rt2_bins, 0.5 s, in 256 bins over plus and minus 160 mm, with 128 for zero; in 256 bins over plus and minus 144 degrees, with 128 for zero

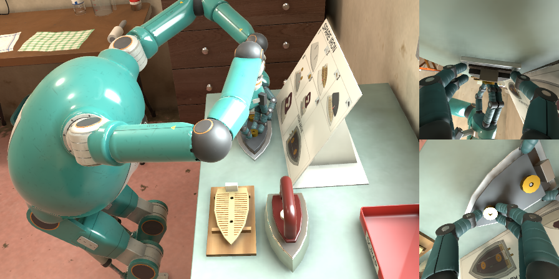R 490 -62 43, 0 0 -100, 60 80 0, 23, tips 0 -21 145, 12 19 146, -12 19 147. L 492 46 23, -9 -79 -61, 99 -4 -9, 77, tips 0 48 145, 12 -47 147, -12 -46 146. Base. Camera 491 -1167 830, -9 80 -59, 99 4 -9

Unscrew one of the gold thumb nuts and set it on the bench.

0 127 129 131 128 128 80 207 128 128 128 128 129 128 128 128 128 128 128 128 128 128 128 130 128 127 128 128 129 128 128 128 128 128 128 128
